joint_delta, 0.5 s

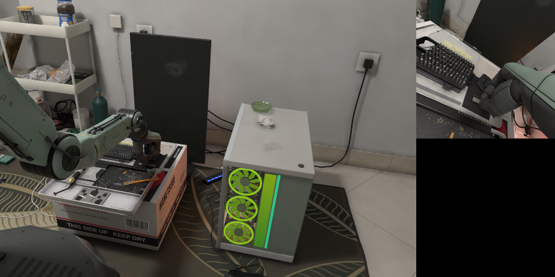R joints -86 23 61 -2 -48 3, 114 653 249, 0 0 -100, 12 99 0, 0, tips 19 49 147, 22 64 149, 8 53 78, -14 50 71. Torso joints 191. Camera 532 -326 943, -16 86 -49, 98 21 5

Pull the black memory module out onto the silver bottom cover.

R500499501499499500506t501490501i498511502m500498510r500498509
